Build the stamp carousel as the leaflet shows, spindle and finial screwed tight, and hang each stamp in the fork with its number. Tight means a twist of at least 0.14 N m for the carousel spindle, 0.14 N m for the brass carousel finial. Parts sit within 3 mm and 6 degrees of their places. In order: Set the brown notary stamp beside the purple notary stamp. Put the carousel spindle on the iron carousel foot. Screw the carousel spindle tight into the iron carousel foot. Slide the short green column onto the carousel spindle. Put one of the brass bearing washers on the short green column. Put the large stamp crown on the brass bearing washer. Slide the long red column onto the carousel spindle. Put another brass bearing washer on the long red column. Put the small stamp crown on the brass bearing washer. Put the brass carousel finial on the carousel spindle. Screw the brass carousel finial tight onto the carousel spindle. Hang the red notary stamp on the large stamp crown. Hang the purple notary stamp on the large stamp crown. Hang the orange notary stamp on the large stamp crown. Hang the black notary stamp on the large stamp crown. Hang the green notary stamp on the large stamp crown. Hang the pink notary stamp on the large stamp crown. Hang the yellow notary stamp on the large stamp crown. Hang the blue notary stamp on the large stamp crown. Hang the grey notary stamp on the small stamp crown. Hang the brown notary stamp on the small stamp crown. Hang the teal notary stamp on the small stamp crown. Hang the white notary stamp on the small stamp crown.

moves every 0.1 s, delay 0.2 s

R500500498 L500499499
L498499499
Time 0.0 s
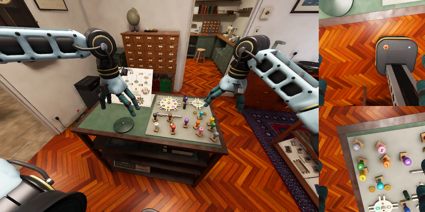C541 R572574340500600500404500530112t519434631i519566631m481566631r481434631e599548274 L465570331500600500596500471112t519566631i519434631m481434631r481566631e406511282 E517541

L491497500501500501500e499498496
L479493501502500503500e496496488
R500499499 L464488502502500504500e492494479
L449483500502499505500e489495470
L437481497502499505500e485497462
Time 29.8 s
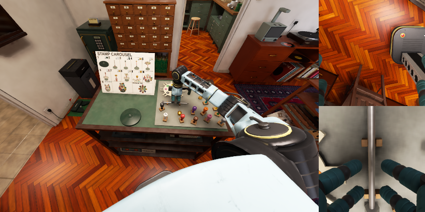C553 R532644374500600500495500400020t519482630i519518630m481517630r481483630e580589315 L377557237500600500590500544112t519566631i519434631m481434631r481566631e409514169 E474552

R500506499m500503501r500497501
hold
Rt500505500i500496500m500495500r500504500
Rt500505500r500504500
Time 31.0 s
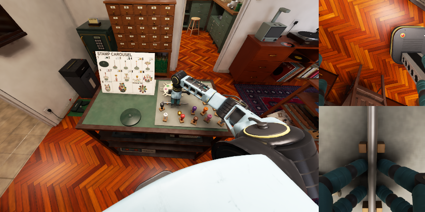C553 R531650374499600500495500400008t519489631i519513631m481512631r481486631e579590314 L377557237500600500590500544112t519566631i519434631m481434631r481566631e409514169 E474552

Rt500505498i500497499m500495498r500503499
Rt500510497i500490496m500487495r500509496
Rt500513495i500483492m500481492r500516492
Rt500513494i500482491m500481491r500517491
Ri500483492r500516492
hold
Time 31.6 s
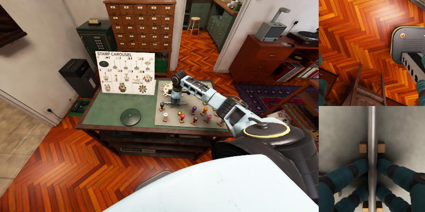C553 R531650374499600500495500400004t519491631i519511630m481511631r481490630e579590314 L377557237500600500590500544112t519566631i519434631m481434631r481566631e409514169 E474552

hold
R501490499
R501479499500501500500
R498469496500505498500
R495464492499510496500
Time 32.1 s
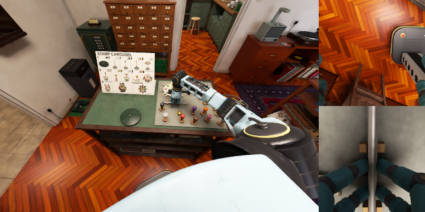C553 R531649374499600500495500400004t519491631i519511631m481511631r481490630e580590314 L377557237500600500590500544112t519566631i519434631m481434631r481566631e409514169 E474552

R489466486498518492500
R485470481497525489500
R481474477496530488500e477498511
R480475477495532487500e476491515
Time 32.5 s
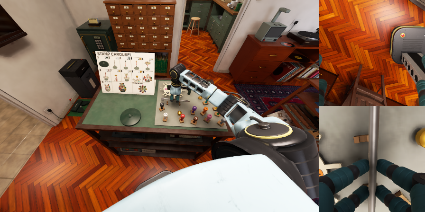C553 R529637371505600499481500402004t519491631i519511631m481511631r481490630e579588315 L377556237500600500590500544112t519566631i519434631m481434631r481566631e409514169 E474552

R479475477494532487500e476483518
R479476478492533488500e477477520
R480477480491533489500e478471520
R479479481490533489500e478469519
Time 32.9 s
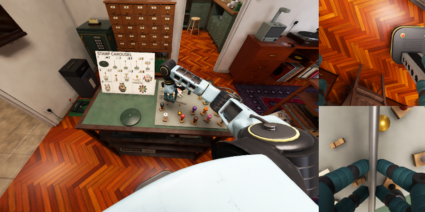C553 R523629363518598489447501415004t519491631i519511631m481511631r481490630e573586320 L377556237500600500590500544112t519566631i519434631m481434631r481566631e409514169 E474552

R479481484489533490500e477469517
R478483486488533492500e477473513
R478485489487533493500e475478510
R478487490487533495500e476484508
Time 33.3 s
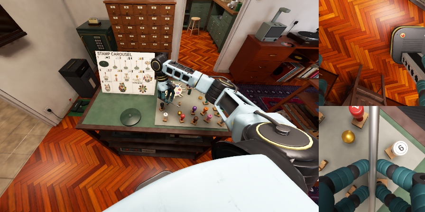C553 R516622356523593470419501442004t519491631i519511631m481511631r481490630e565576326 L377556237500600500590500544112t519566631i519434631m481434631r481566631e409514169 E474552

R477489492487533496500e479487505
R477491494487533497500e482489503
R478493496486533498500e484495501
R478495497486532500500e487501500
